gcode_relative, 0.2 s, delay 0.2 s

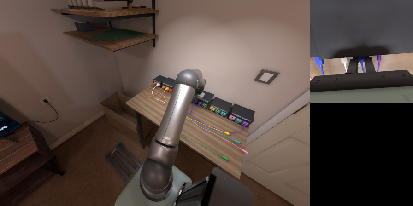R 116 -670 44, -1 -22 -98, -100 1 0, 15. Base. Camera -17 86 684, 44 -56 -70, -79 -61 0

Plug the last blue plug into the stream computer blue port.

G91 G1 X0.4 Y0.0 Z0.0 A0.0 B0.0 C0.0 S27.5
